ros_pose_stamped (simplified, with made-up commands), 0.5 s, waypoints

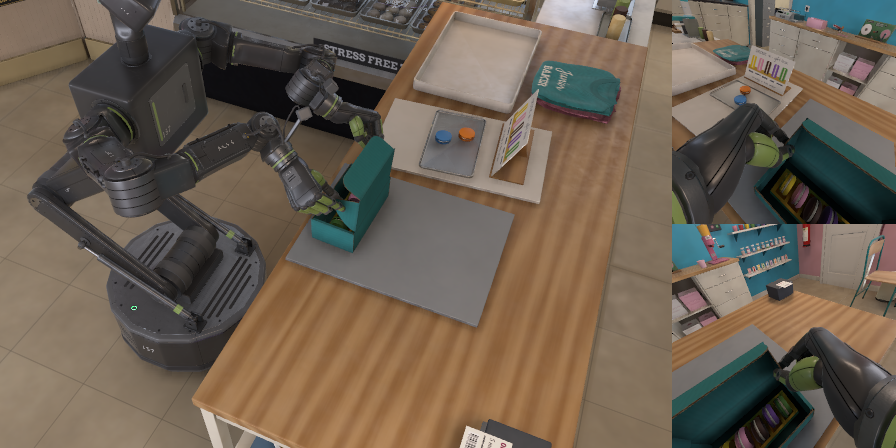R 585 -131 143, 62 35 -70, 50 -86 1, 0, tips 17 40 124, 16 55 126, 6 45 62, -10 42 56, -22 42 51. L 600 56 138, 56 -43 -71, -61 -79 -1, 0, tips 18 -40 124, 16 -54 126, 6 -45 62, -10 -43 56, -22 -42 51. Base. Camera 923 -988 1114, -25 62 -75, 92 38 1
right_pose: {position: {x: 0.5847, y: -0.1307, z: 0.1427}, orientation: {x: -0.890, y: -0.242, z: -0.374, w: 0.097}}
right_gripper: {position: 0.0000}
right_thumb: {thumb_x: 0.0174, thumb_y: 0.0403, thumb_z: 0.1243}
right_index: {index_x: 0.0160, index_y: 0.0548, index_z: 0.1265}
right_middle: {middle_x: 0.0064, middle_y: 0.0452, middle_z: 0.0625}
right_ring: {ring_x: -0.0100, ring_y: 0.0424, ring_z: 0.0561}
right_little: {little_x: -0.0219, little_y: 0.0421, little_z: 0.0509}
left_pose: {position: {x: 0.6001, y: 0.0565, z: 0.1378}, orientation: {x: 0.873, y: -0.300, z: 0.364, w: 0.121}}
left_gripper: {position: 0.0000}
left_thumb: {thumb_x: 0.0175, thumb_y: -0.0398, thumb_z: 0.1244}
left_index: {index_x: 0.0161, index_y: -0.0543, index_z: 0.1262}
left_middle: {middle_x: 0.0064, middle_y: -0.0449, middle_z: 0.0624}
left_ring: {ring_x: -0.0101, ring_y: -0.0432, ring_z: 0.0556}
left_little: {little_x: -0.0221, little_y: -0.0421, little_z: 0.0510}
base: {forward: 0.0000, left: 0.0000, turn_left: 0.000}

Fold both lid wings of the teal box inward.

right_pose: {position: {x: 0.5894, y: -0.1535, z: 0.1414}, orientation: {x: -0.843, y: -0.374, z: -0.355, w: 0.154}}
right_thumb: {thumb_x: 0.0168, thumb_y: 0.0381, thumb_z: 0.1242}
right_index: {index_x: 0.0154, index_y: 0.0571, index_z: 0.1263}
right_middle: {middle_x: 0.0064, middle_y: 0.0444, middle_z: 0.0630}
right_ring: {ring_x: -0.0101, ring_y: 0.0426, ring_z: 0.0560}
right_little: {little_x: -0.0216, little_y: 0.0421, little_z: 0.0508}
left_pose: {position: {x: 0.6082, y: 0.0783, z: 0.1370}, orientation: {x: 0.818, y: -0.427, z: 0.341, w: 0.179}}
left_thumb: {thumb_x: 0.0179, thumb_y: -0.0373, thumb_z: 0.1243}
left_index: {index_x: 0.0159, index_y: -0.0564, index_z: 0.1258}
left_middle: {middle_x: 0.0065, middle_y: -0.0449, middle_z: 0.0623}
left_ring: {ring_x: -0.0103, ring_y: -0.0426, ring_z: 0.0558}
left_little: {little_x: -0.0214, little_y: -0.0413, little_z: 0.0510}
base: {forward: -0.0001, left: -0.0002, turn_left: 0.000}
